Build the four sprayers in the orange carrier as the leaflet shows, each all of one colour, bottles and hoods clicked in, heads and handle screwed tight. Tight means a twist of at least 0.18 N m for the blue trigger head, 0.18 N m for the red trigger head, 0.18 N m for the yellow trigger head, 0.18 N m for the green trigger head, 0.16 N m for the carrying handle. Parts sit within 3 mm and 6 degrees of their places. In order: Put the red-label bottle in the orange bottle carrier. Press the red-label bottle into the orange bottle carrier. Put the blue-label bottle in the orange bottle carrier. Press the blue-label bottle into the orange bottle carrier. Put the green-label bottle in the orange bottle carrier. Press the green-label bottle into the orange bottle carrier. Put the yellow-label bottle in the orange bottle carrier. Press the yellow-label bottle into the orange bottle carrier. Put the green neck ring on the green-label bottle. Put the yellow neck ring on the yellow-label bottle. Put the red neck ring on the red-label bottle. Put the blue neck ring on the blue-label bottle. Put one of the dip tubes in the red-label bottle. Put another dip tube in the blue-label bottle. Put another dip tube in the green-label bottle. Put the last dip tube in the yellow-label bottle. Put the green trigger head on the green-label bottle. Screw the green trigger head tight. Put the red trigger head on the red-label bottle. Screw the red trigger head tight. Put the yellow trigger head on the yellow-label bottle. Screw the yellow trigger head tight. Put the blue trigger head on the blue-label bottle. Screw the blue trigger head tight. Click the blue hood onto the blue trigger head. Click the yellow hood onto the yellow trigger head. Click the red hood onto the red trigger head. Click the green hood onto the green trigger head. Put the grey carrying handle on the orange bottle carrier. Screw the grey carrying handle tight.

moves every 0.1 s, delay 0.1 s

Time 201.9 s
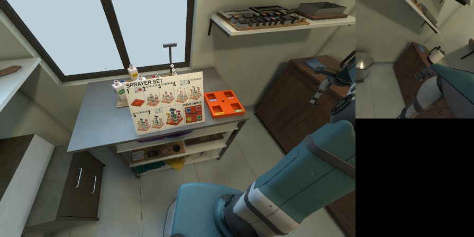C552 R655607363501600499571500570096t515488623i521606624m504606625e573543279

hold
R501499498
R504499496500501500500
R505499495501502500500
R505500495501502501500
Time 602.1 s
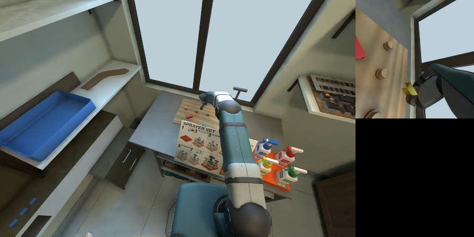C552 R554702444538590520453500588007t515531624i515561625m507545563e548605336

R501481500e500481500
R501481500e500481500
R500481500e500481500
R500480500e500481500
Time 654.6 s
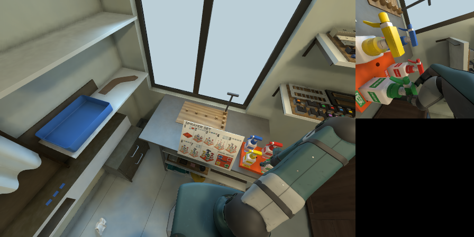C552 R659711327554583485534496594006t513533623i515562625m506545563e608581296

R501501500t501509497i502490497
R501499500t500499500i500501500
R500499500t499497500i499503500
R500498500500500500500t499496500i500504500
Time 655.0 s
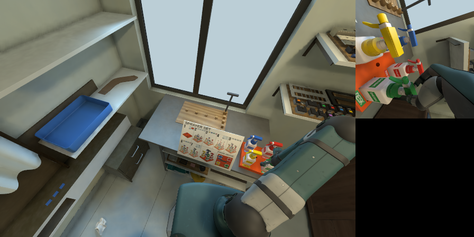C552 R658710327553583484534497594009t514531623i516563625m506545563e607580295

Rt500493500i500507500m500500503
Rm500498506
Rt501496501m500500506
Rm500500506
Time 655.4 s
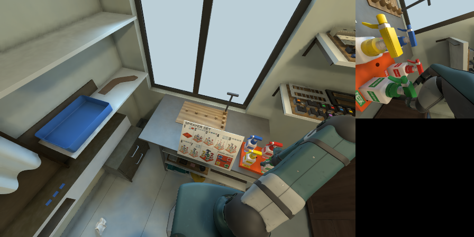C552 R658710327553583484534497594018t514525623i515570625m506545566e607579295

Rm500500502
Rt501500500m500500502
Rm500500502
R501491500500501501500
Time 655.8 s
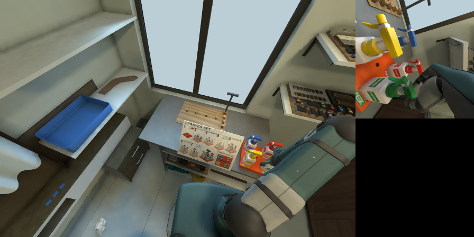C552 R658710327553583484534497594020t515523624i515571625m506544571e607579295

R501481500501502501500m500500502
R500480499502503503500
R500486498503504504500m500499501
R502492499503506505500
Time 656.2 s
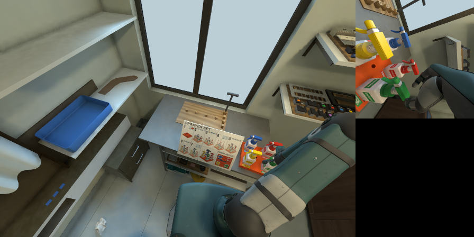C552 R658704327550585484537496593020t515523624i515571625m506544574e605574294

R503494499504507506500
R504493498505509507500
R503492497506511509500
R503493497507512510500
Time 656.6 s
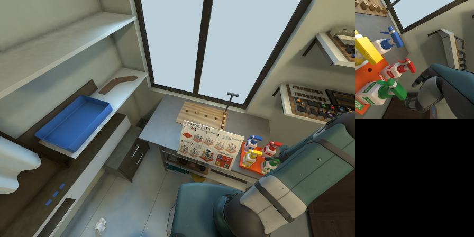C552 R659701326540591485548494588020t515523624i515571625m506543574e603571291

R504494498507512509500
R503497498505510508500
R502499498504508506500
R502499498504507505500
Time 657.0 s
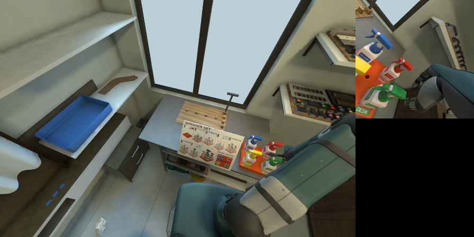C552 R659699325526596487562494578020t515523624i515571625m506543574e603568289

R503498498504509506500
R503498498505511507500
R503497497506512508500
R503497497505511508500
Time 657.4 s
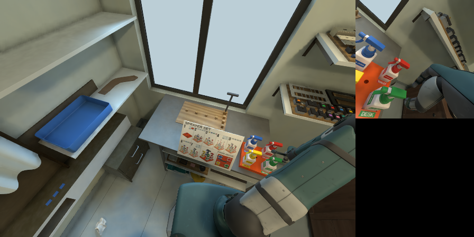C552 R660699325515599492573495568020t515523624i515571625m506543574e603568288

R502497497504509506500
R502498498504508505500
R502498498504508505500
R502497498503508505500
